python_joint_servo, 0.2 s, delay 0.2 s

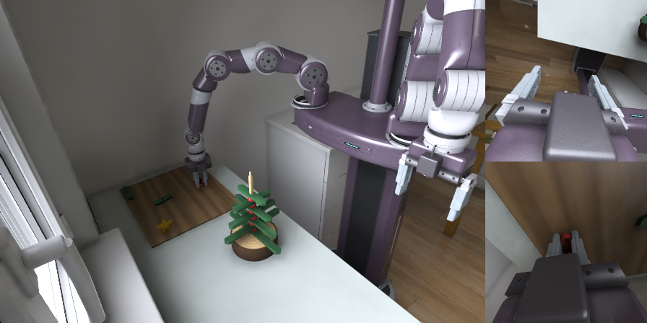R joints 34 68 14 79 0 18 -114, 417 -427 804, 0 0 -100, 99 -17 0, 22. L joints 36 -3 19 124 0 40 -35, 282 346 1121, 0 0 -100, 0 -100 0, 94. Torso joints 805. Base. Camera 842 544 1529, -47 -71 -52, -81 58 -6
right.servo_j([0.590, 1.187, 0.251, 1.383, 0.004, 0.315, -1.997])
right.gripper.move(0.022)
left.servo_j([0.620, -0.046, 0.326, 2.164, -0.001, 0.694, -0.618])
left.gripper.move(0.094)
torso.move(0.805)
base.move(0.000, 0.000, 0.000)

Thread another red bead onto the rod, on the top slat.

right.servo_j([0.543, 1.045, 0.273, 1.504, 0.000, 0.312, -1.879])
right.gripper.move(0.014)
left.servo_j([0.621, -0.046, 0.327, 2.163, -0.001, 0.694, -0.619])
